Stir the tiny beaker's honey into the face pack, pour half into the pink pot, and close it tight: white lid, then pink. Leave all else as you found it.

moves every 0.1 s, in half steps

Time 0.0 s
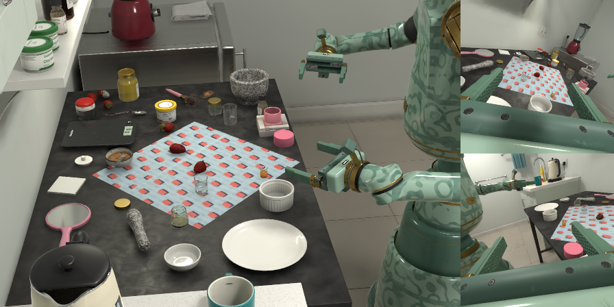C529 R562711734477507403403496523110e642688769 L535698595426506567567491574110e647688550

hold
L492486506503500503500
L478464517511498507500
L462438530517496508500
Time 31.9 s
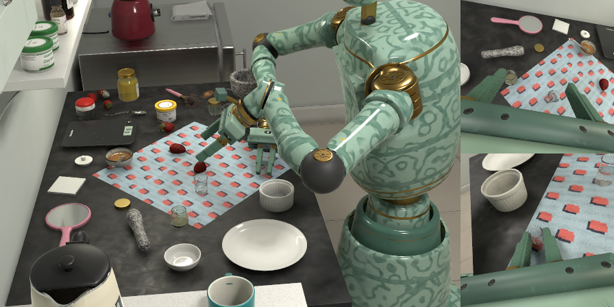C529 R515750663483555418402501520020e524702778 L476708628424564506508500600101e542686558

hold
hold
hold
hold
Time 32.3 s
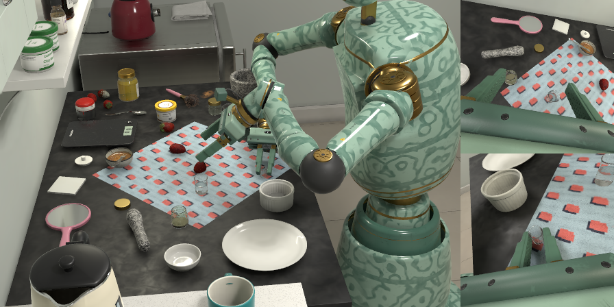C529 R515750663483555418402501520020e524702778 L476708628424564506508500600101e542686558

hold
hold
R500500500500500500524 L500478500
R502496502 L500458500
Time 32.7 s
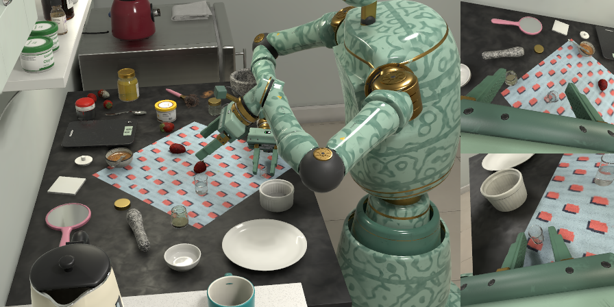C529 R515750663483555418402501520044e524702778 L475705628423564506508500600101e542685558

R504482511 L502450500
R504468519 L502456500
R500452525502500500500 L500472500
R499442522
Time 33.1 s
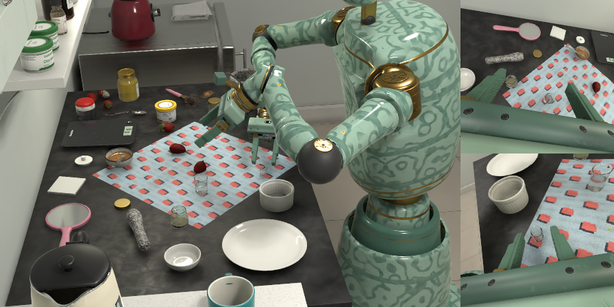C529 R516742667483555418402500520044e524697782 L476698628424564506508500600101e540680558

R490442508 L500498500
R479448491
R474458480
R473466475
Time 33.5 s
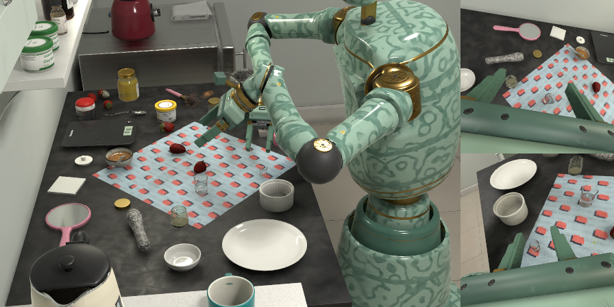C529 R511732665483555418402500520044e520686781 L475698628424564506508500600101e540680558

R477472476
R480476481
R488486489
hold
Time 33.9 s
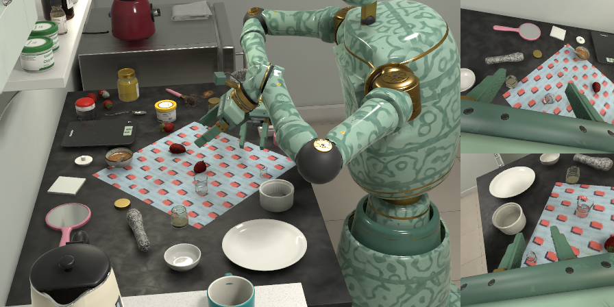C529 R508728662484555418402500520044e517681777 L475698628424564506508500600101e540680558

L502500500
hold
hold
hold
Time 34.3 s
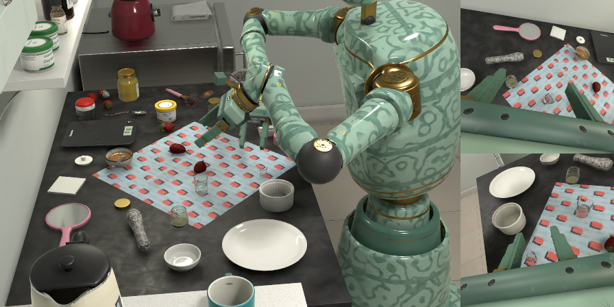C529 R508728662483555418402500520044e517681777 L476698628424564506508500600101e540680558

B500501497
B501503490
R500498500 B501506478
B502509466
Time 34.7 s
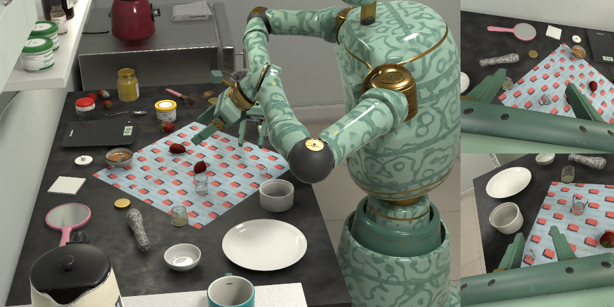C529 R507728665480555419403500525044e520681779 L473699633424564509512500599101e536680560

B503513456
B503516447
B504518437
B505519430
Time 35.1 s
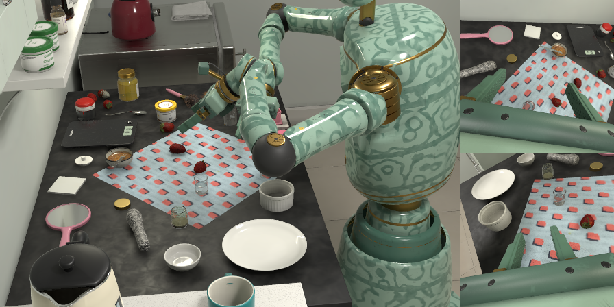C529 R505728676466555424409500540044e535681786 L466698650426564522529500596101e518680567

B505521425
B505522422
B506523421
B506523419
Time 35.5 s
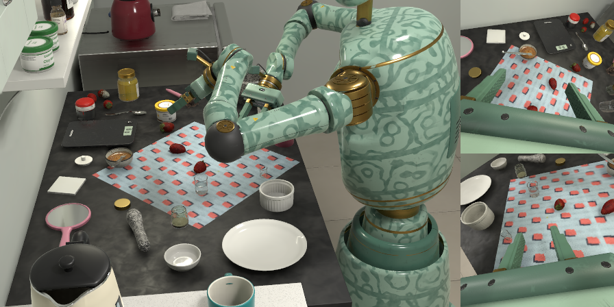C529 R505728693450555433420500560044e560681792 L461698676434564538550500587101e492680583

B505521423
B505521427
B505520432
B504517440
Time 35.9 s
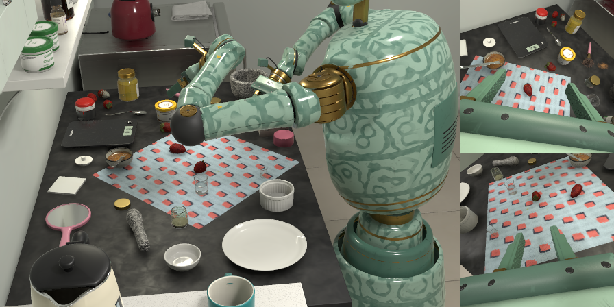C529 R508728707437555446435500576044e584681793 L462698700443564551567500574101e472680603

B503514449
B503512458
B502509469
B501505481
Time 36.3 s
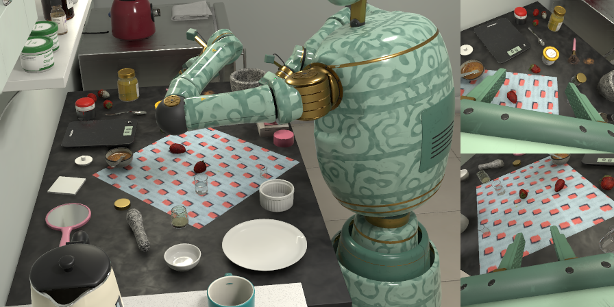C529 R511728714431555453444500583044e597681791 L465699712449564557575500566101e463680617

hold
hold
hold
hold
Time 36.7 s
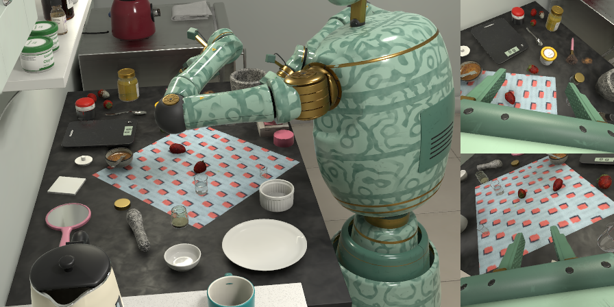C529 R511728715431555453444500583044e599681790 L465698713450564558575500566101e462680618

hold
hold
L486506489501484494496
L472514479505468489493
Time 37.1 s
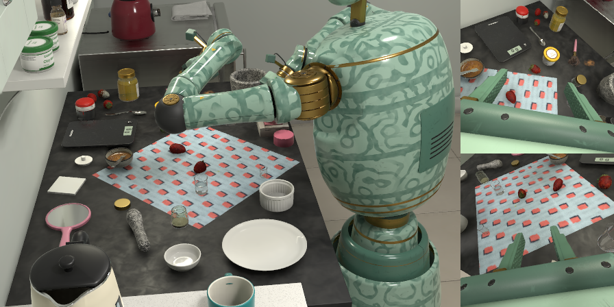C529 R511728715431555453444500583044e599681790 L463699712447565554570498571094e462680618

L461520473506458485500
L458522470506454481497
L456522467506450481500
L453526465507446479497
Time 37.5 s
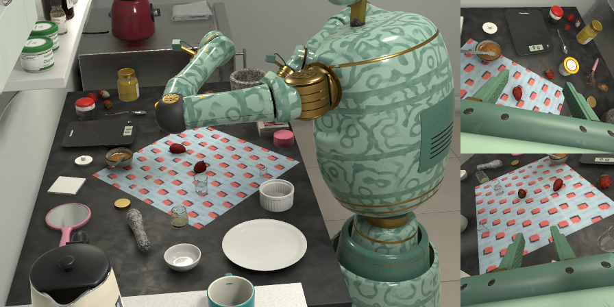C529 R511728715431555453444500583044e599681790 L454704706441571538541486590088e462680618

L453526465507446479500
L453528463507444479497
L455526463507444479500
L455526463507446479497
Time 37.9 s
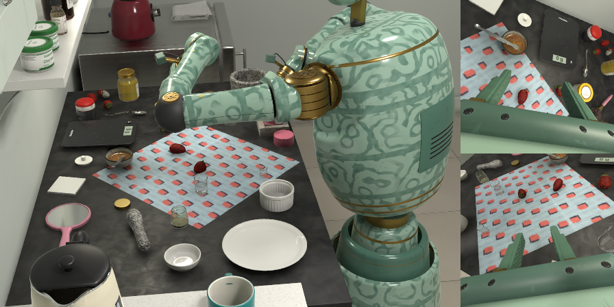C529 R511728715431555453444500583044e599681790 L443710698441579518499477597082e462679618

L455526463505446479500
L457526463507444479497
L459526466507444479500
L459526464507444479497
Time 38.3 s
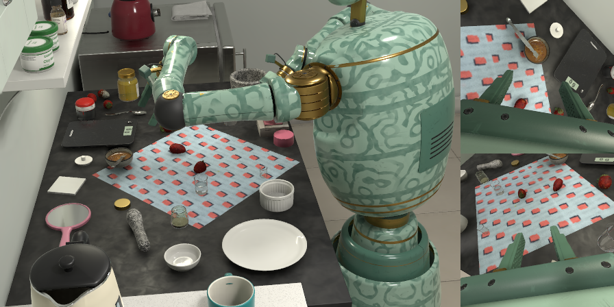C529 R511728715431555453444500583044e599681790 L434717691452588499456476587076e462678619

L459526466507446479500
L461524466507446479497
L462524469507448479500
L464522471506450481500
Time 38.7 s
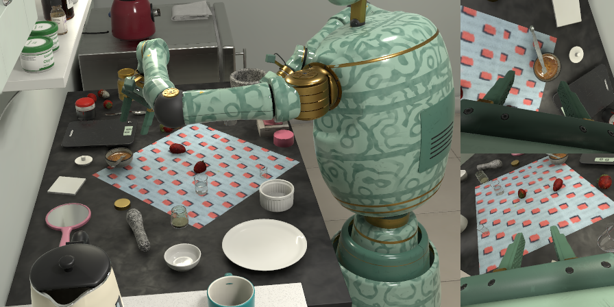C529 R511728715431555453444500583044e599681790 L425722684469594488423483561073e462678620

L467520474506454483500
L469518474506458485496
L472518477506460485500
L476516480505464487500
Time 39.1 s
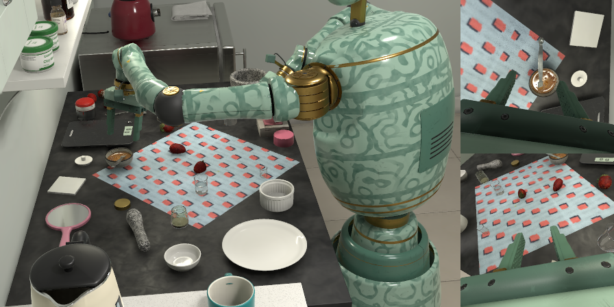C529 R511728715431555453444500583044e599681790 L419727679486598485406492533069e462678624

L477514482505468489500
L479510485504472491497
L482510488504474491500
L484508488504478493500
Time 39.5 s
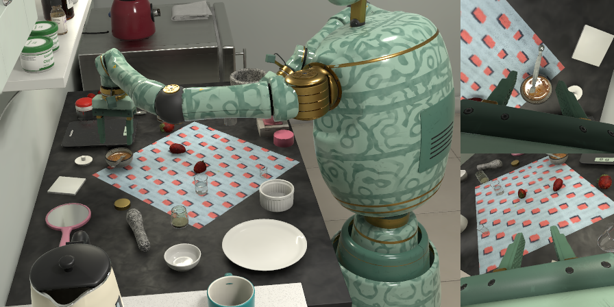C529 R511728715431555453444500583044e599681790 L414729676497599486401499513066e462678627

L490506491501486496500
hold
hold
L502498498500500500500
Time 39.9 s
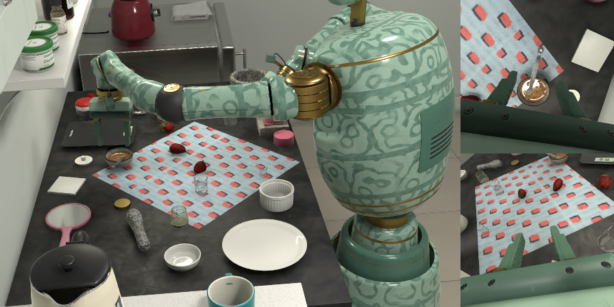C529 R511728715431555453444500583044e599681790 L413730675499599486400500509066e462679629

hold
hold
L500498500
hold
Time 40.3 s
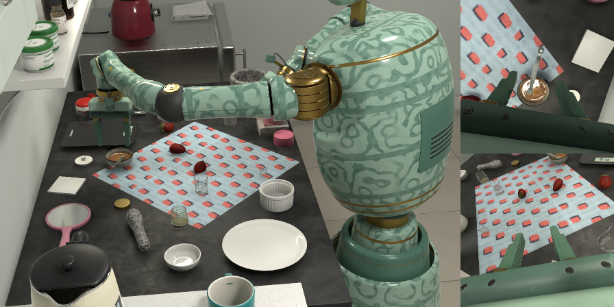C529 R511728715431555453444500583044e599681790 L413730675499599486400500509066e462679629

hold
hold
hold
hold
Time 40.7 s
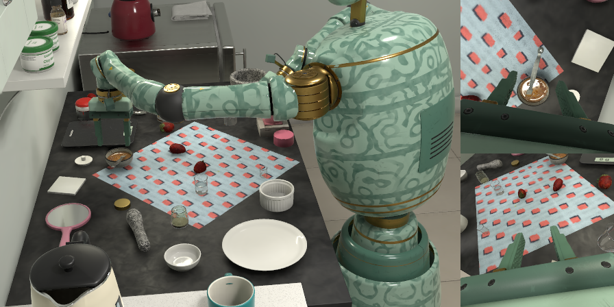C529 R511728715431555453444500583044e599681790 L413730675499599486400500509066e462679629

hold
hold
hold
hold
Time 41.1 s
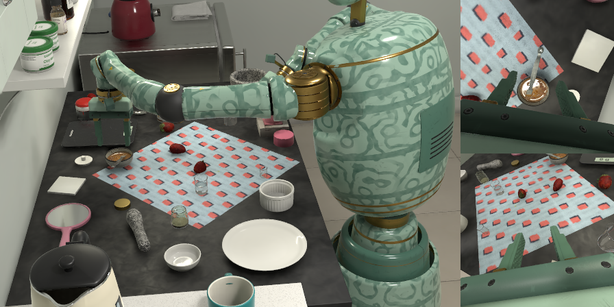C529 R511728715431555453444500583044e599681790 L413730675499599486400500509066e462679629

hold
hold
hold
hold
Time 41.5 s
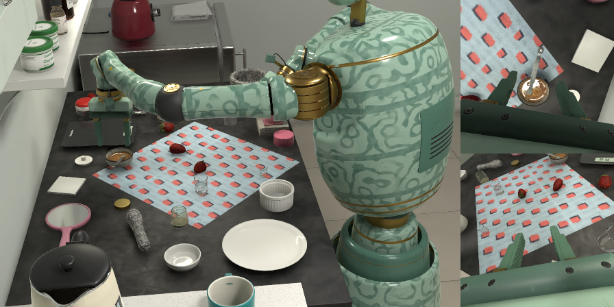C529 R511728715431555453444500583044e599681790 L413730675499599486400500509066e462679629

hold
hold
hold
hold
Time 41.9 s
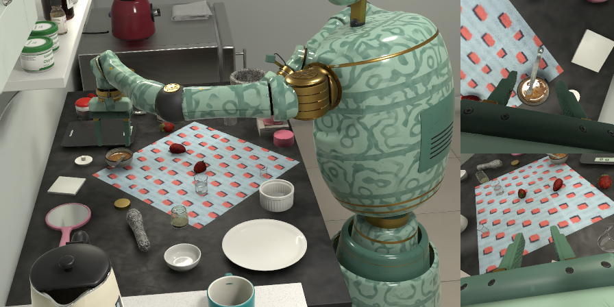C529 R511728715431555453444500583044e599681790 L413730675499599486400500509066e462679629

hold
hold
hold
hold
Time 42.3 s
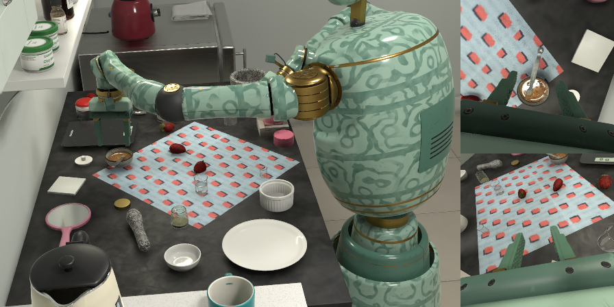C529 R511728715431555453444500583044e599681790 L413730675499599486400500509066e462679629

hold
hold
hold
hold
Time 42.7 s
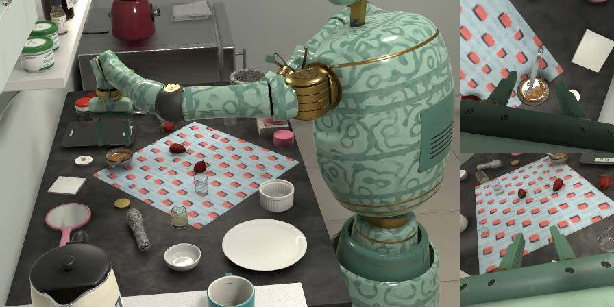C529 R511728715431555453444500583044e599681790 L413730675499599486400500509066e462679629

hold
hold
hold
hold
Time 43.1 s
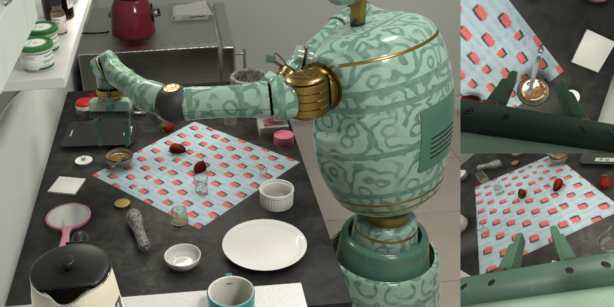C529 R511728715431555453444500583044e599681790 L413730675499599486400500509066e462679629

hold
hold
L502502498500500500480
L503516497
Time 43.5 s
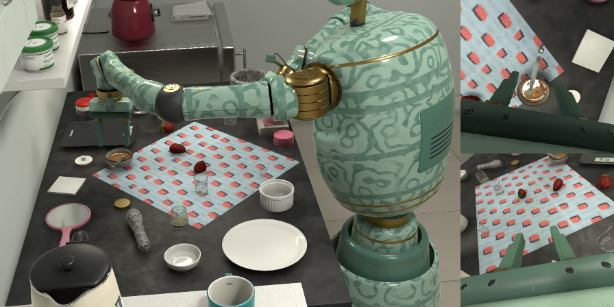C529 R511728715431555453444500583044e599681790 L413731675499599486400500509047e462679629

L503534495502502500475
L506544493
L504544493500502500500
L503536495
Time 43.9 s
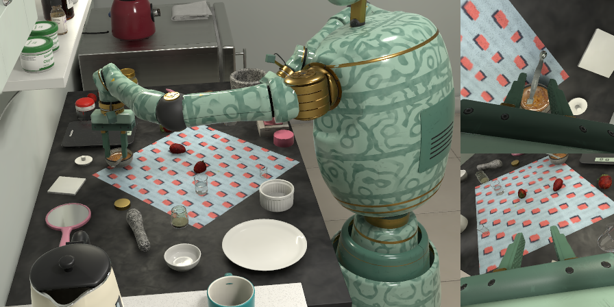C529 R511728715431555453444500583044e599681790 L414740674499599486401500510037e462683627

L501530496
L500526498
L500520498
L502510498
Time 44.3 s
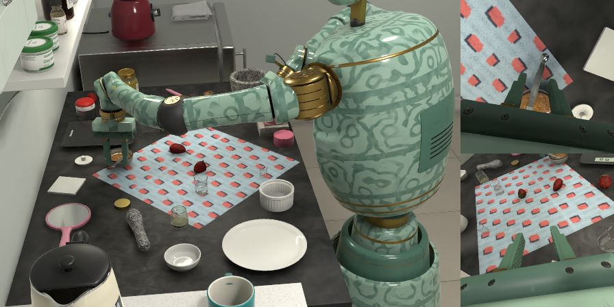C529 R511728715431555453444500583044e599681790 L414745674499599486401500510037e463686627

hold
hold
L500498500500500500470
hold
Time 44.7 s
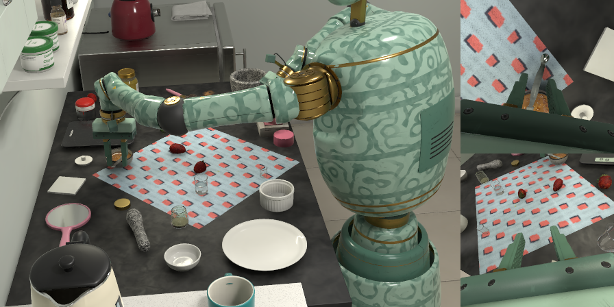C529 R511728715431555453444500583044e599681790 L414745674499599486401500510016e463686627

hold
hold
hold
hold
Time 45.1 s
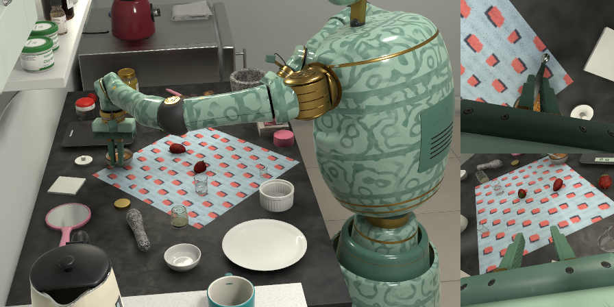C529 R511728715431555453444500583044e599681790 L414745674499599486401500510011e463686627

hold
hold
hold
L502498500
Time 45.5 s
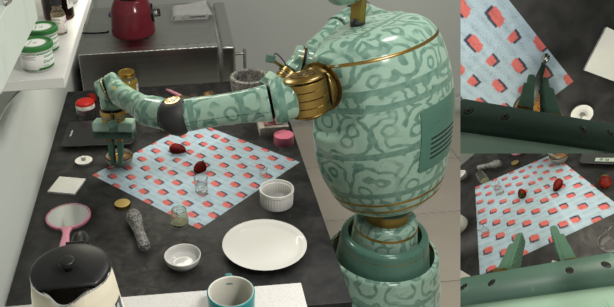C529 R511728715431555453444500583044e599681790 L414745674499599486401500510011e463686627

hold
hold
hold
hold
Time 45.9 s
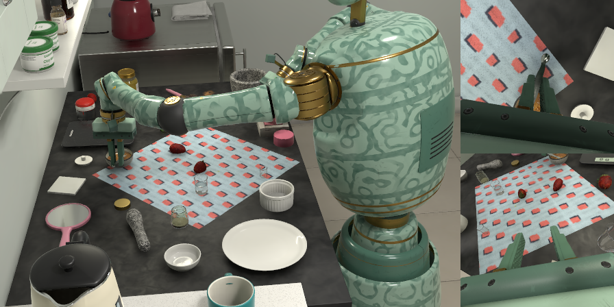C529 R511728715431555453444500583044e599681790 L414745674499599486401500510011e463686627

L494494499499510506500
L488488499496518509500
L484484500493524513500
L479484501490528516500
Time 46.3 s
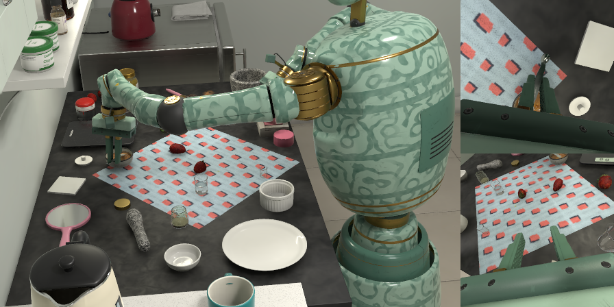C529 R511728715431555453444500583044e599681790 L411743674489598483403493524011e462685627

L479486503490532516500
L480486506492532517500
L480486508492532517500
L482488506492532517500
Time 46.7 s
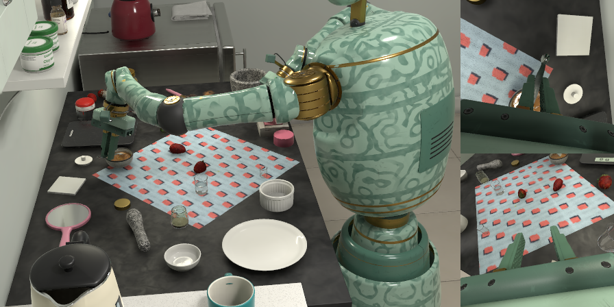C529 R511728715431555453444500583044e599681790 L406740675473595482413485547011e462685626

L484488509490532516500
L483488511490530516500
L487486513492532517500
L487488513492532517500e499494485
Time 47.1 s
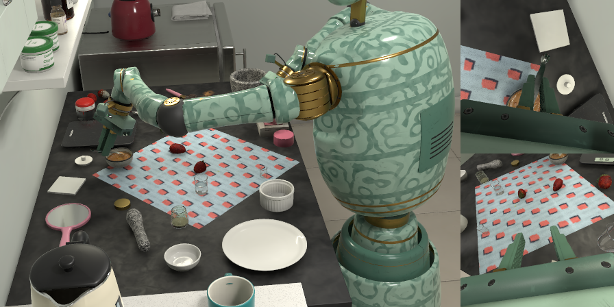C529 R511728715431555453444500583044e599681790 L403737678458589483429479567011e462686624

L489488514492532519500
L489488514492532517500
L492488517492532517500
L494488517490530516500
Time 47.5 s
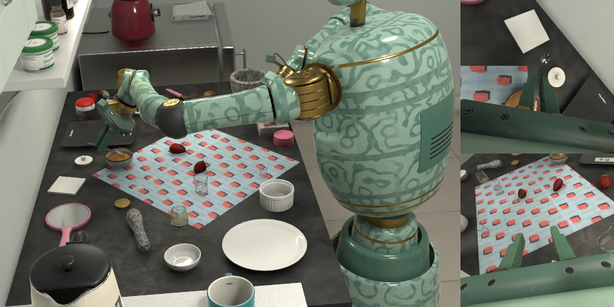C529 R511728715431555453444500583044e599681790 L401735681444582490449476583011e462685621

L496490518490530516500
L496490518492532517500
L498490518492532517500
L499490520492532517500
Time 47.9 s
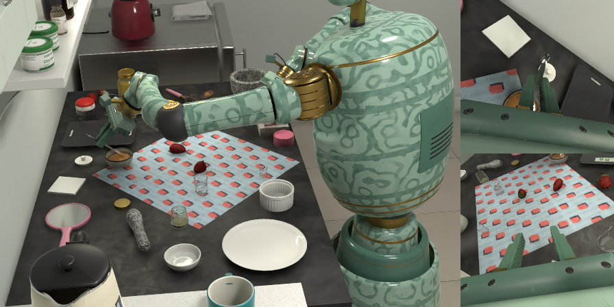C529 R511728715431555453444500583044e599681790 L400733685433574499473477593011e463686619

L499492520492532517500
L502492519492532517500
L506492520492532517500
L508492520490532516500
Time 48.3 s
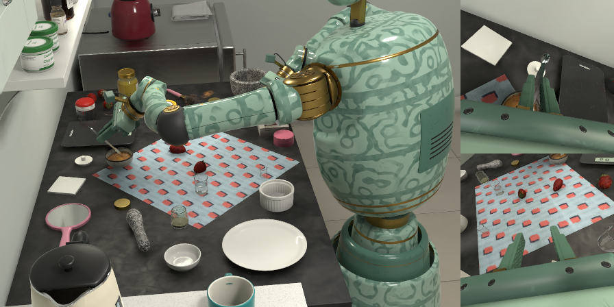C529 R511728715431555453444500583044e599681790 L401732690425565511498482598011e463686615

L508494520490532516500
L510496521492532517500
L510496519492530517500
L512496517492530517500
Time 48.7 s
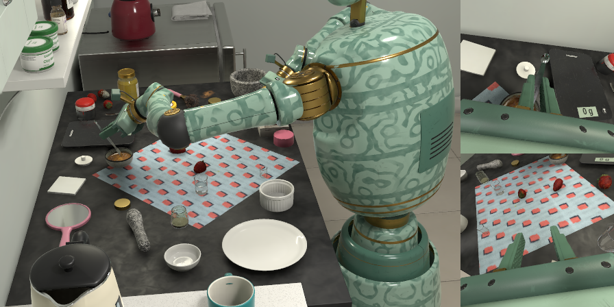C529 R511728715431555453444500583044e599681790 L402731694422557524523490597011e464687612

L512496517493530515500
L513496515493530515500
L513498513493526513500
L510500510493522511500
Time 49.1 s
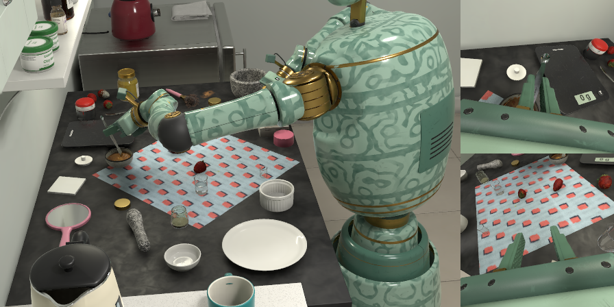C529 R511728715431555453444500583044e599681790 L405731697422551537542498591011e464687608

L491498504
L475498494500504502500
L474498480
L485498466
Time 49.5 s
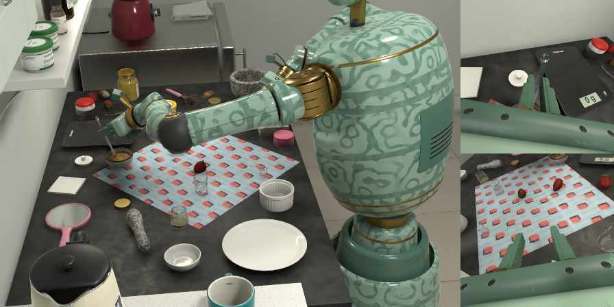C529 R511728715431555453444500583044e599681790 L401731695423550540546500589011e465687607

L504498464
L519500470
L532500485e504490481
L536498502e502494492
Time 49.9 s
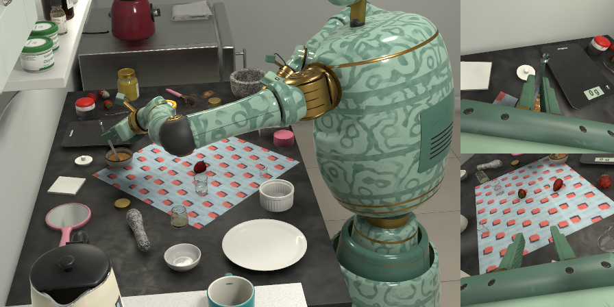C529 R511728715431555453444500583044e599681790 L405731690423549540546500589011e466685601

L528498521
L515500532
L496498534
L481498529
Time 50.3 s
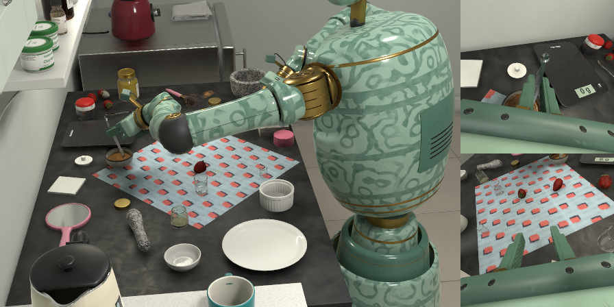C529 R511728715431555453444500583044e599681790 L407731696423550539545500589011e465686605

L470498514
L466498496
L474498480
L487498468
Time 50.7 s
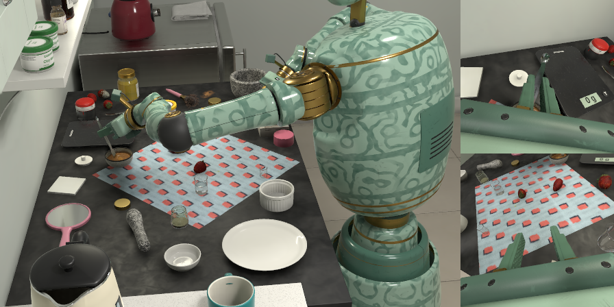C529 R511728715431555453444500583044e599681790 L401731695423550539546500589011e464686607

L506498464
L520498468
L532498485
L536500502
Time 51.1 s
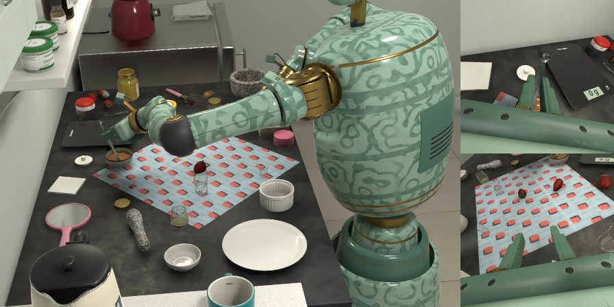C529 R511728715431555453444500583044e599681790 L405730690423550540546500589011e466685600

L528500521
L515498532
L496498534
L481498529
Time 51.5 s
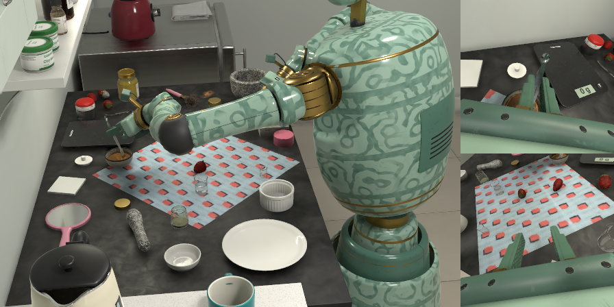C529 R511728715431555453444500583044e599681790 L407731696423550539545500589011e465687605

L470498514
L466498496
L474498480
L484498470
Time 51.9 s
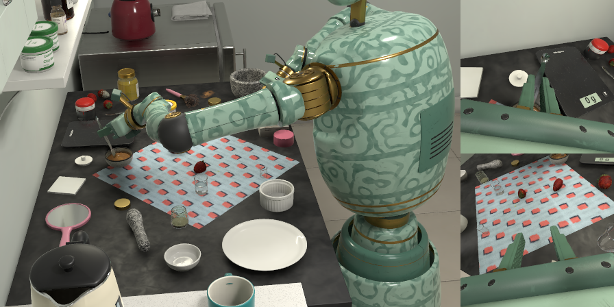C529 R511728715431555453444500583044e599681790 L401730695423550539546500589011e465686607

L495500476
L498500489
hold
hold
